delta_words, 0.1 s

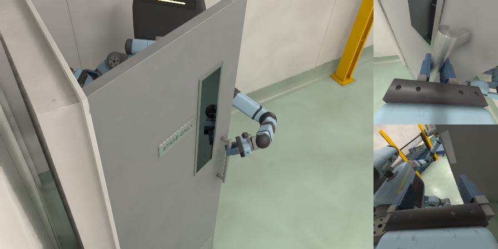R -473 1370 1611, 96 8 -27, -28 27 -92, 94. L 234 1497 1262, -96 26 -14, -15 0 99, 22. Camera 2693, 1 72 69, 100 -2 0

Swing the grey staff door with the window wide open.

R right 0 L right 36 near 41 ccw 2 close 22
